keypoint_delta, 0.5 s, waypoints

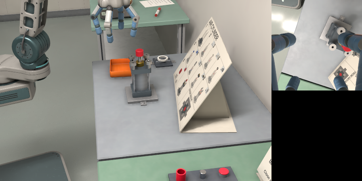R -89 476 1231, 0 100 0, 97 0 -25, 105, tips 0 -62 157, 63 0 158, 0 62 158, -62 0 158. Base. Camera 767, -2 51 86, 100 4 0

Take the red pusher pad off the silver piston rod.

R557536545516501459488499545t500508500i492500500m500492500r508500500
